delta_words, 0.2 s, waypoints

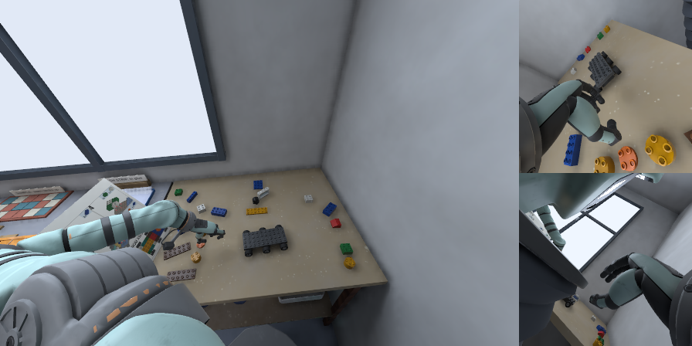R 183 467 -28, -44 50 74, -26 -87 43, 35, tips 13 16 104, 18 63 106, 4 64 105. L -200 570 334, 0 100 0, -97 0 -25, 22, tips 13 -15 90, 14 -64 92, 5 -37 62. Base. Head 40 35. Camera 624, -3 62 78, 100 5 0

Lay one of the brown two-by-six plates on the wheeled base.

R right 0 close 1t500500500i500500500 L left 17 down 2 near 2 cw 9 open 1t500500500i500500500m500500499 B500500500
